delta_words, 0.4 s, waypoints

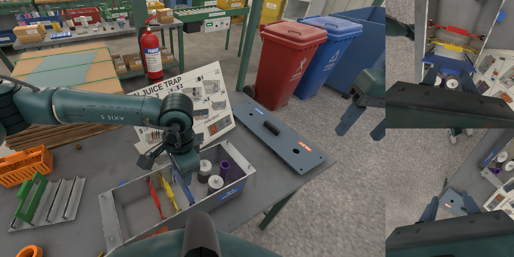R 340 256 258, 0 100 0, -98 0 20, 56. L -30 419 260, 0 100 0, -48 0 88, 49. Base. Camera 572, 0 69 72, 100 0 0

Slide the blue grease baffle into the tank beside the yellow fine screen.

R right 0 L down 49 tipaway 0 close 10 B500500500
